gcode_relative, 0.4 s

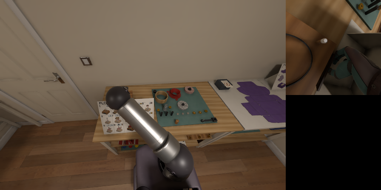R 515 277 50, -6 54 -84, -19 -83 -52, 19, tips 15 30 124, 24 64 125, 7 64 125, -10 40 66, -22 39 59. Base. Camera 20 150 827, 65 -5 -76, -8 -100 0

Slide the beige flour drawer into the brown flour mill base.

G91 G1 X9.1 Y-0.4 Z0.1 A-0.1 B-2.0 C0.4 S19.8
M100 (index) -0.2 -1.2 0.0
